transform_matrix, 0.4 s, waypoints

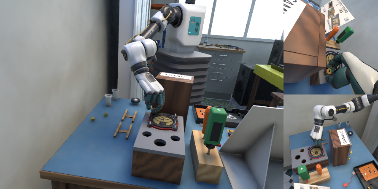R 505 -497 141, -1 0 -100, 92 38 -1, 16, tips 14 32 124, 24 67 126, 5 61 124, -10 42 56, -22 42 51. Base. Camera 1092 -833 456, -84 41 -36, 41 91 7
matrix: -0.383 0.924 -0.006 0.505 0.924 0.383 -0.004 -0.497 -0.001 -0.007 -1.000 0.141; gripper: 0.016; thumb: 0.014 0.032 0.124; index: 0.024 0.067 0.126; middle: 0.005 0.061 0.124; ring: -0.010 0.042 0.056; little: -0.022 0.042 0.051
base: 0.000 0.000 0.000

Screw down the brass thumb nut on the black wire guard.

matrix: -0.823 0.568 -0.002 0.507 0.568 0.823 0.002 -0.496 0.003 0.001 -1.000 0.140; index: 0.024 0.065 0.126; middle: 0.006 0.061 0.124; little: -0.021 0.041 0.052
